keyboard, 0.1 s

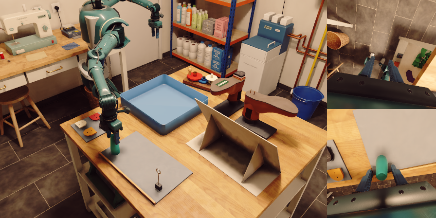R -239 887 959, 0 100 0, 70 0 -71, 53. L -64 823 2048, -1 100 0, 67 1 -74, 38. Base. Camera 985, 0 60 80, 100 0 0

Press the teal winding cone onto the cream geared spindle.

R> f2
